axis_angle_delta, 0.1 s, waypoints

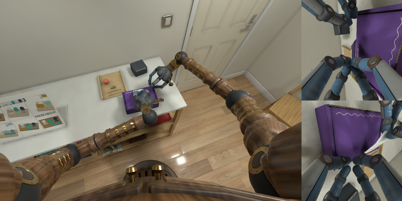R 717 -63 129, -13 66 -74, 60 65 47, 13, tips 0 -16 179, 17 0 179, 0 16 179, -16 0 179. L 623 27 158, 85 17 -50, -21 -76 -61, 2, tips 0 10 177, 11 -1 178, 1 -11 178, -10 -1 179. Base. Camera 105 -6 919, 52 -4 -85, -8 -100 0

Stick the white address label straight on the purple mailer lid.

right position: 0.1 0.1 0.0; rotation: -0.10 0.60 -0.79 0.6; gripper: 1.2; index: 0.0 0.0 0.0; middle: 0.0 0.0 0.0; ring: 0.0 0.0 0.0
left position: 0.0 -0.1 -0.2; gripper: 0.0; thumb: 0.0 -0.7 -0.4; index: -1.4 0.0 -0.8; middle: -0.1 1.4 -0.8; ring: 1.4 0.1 -0.8
base: 0.0 0.0 0.0
